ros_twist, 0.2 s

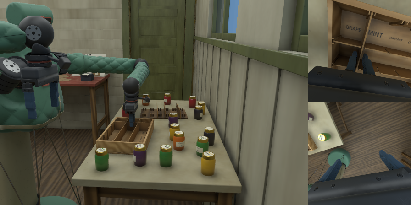R 484 -625 314, 0 0 -100, 0 -100 0, 110. L 596 9 48, 1 1 -100, 2 -100 -1, 18. Base. Camera 893 -1303 526, -13 96 -26, 99 14 0

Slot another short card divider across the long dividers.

right_twist: {linear: {x: 0.000, y: 0.000, z: 0.000}, angular: {x: 0.00, y: 0.00, z: 0.00}}
right_gripper: {position: 0.110}
left_twist: {linear: {x: 0.002, y: 0.001, z: 0.060}, angular: {x: 0.00, y: 0.00, z: 0.00}}
left_gripper: {position: 0.018}
cmd_vel: {linear: {x: 0.000, y: 0.000}, angular: {z: 0.00}}
